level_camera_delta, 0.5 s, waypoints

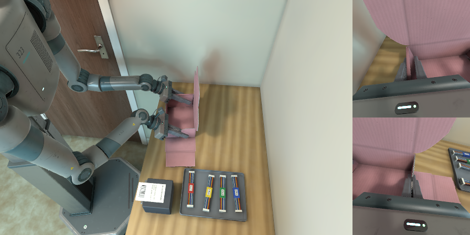R -3 993 668, 80 60 0, -1 0 -100, 2. L 18 974 886, 84 54 -2, -1 -3 -100, 21. Base. Camera 1794, -4 78 62, 100 5 0

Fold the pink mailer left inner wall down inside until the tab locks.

R499499500500498501498 L500515503503498502490
